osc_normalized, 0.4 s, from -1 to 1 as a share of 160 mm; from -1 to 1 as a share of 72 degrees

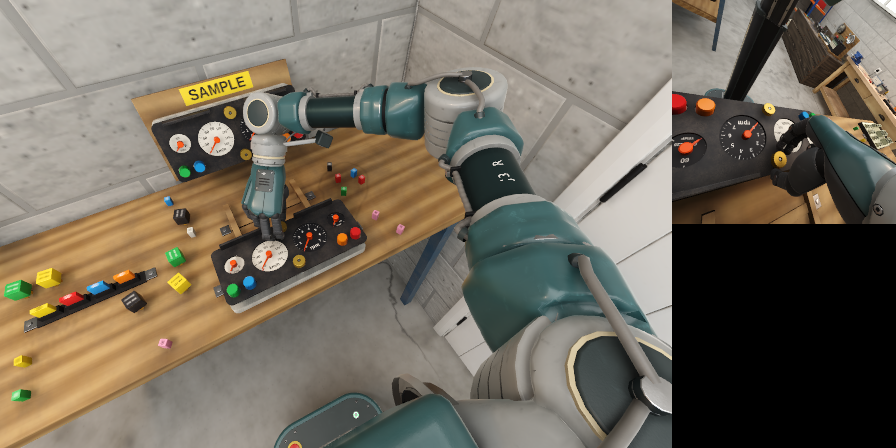R 494 -78 66, 0 1 -100, -83 56 0, 29, tips 15 25 124, 24 69 126, 7 69 125, -10 40 66, -21 39 59. Base. Camera 120 -33 585, 51 -24 -82, -43 -90 0

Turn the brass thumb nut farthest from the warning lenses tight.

[0.002, -0.003, -0.001, 0.000, -0.001, 0.007, 0.45, 0.000, 0.010, 0.000, 0.000, -0.017, 0.000, 0.004, -0.014, 0.002, 0.000, 0.000, 0.000, 0.000, 0.000, 0.000, 0.000, 0.000, 0.000]
